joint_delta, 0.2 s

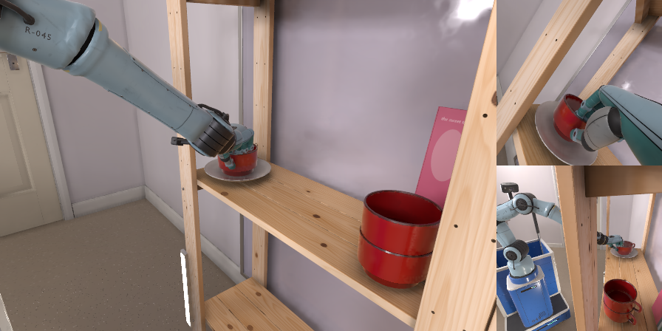R joints -57 -21 85 63 -67 -26 54, 537 657 60, 5 49 -87, 10 87 49, 4, tips 18 45 148, 28 66 150, 7 67 150, -12 51 67, -26 49 61. Camera 692 -190 381, -12 92 -36, 99 13 0

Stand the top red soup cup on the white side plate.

R500499504499503500496501t500499500i500501499m500500500r500500500l501499501
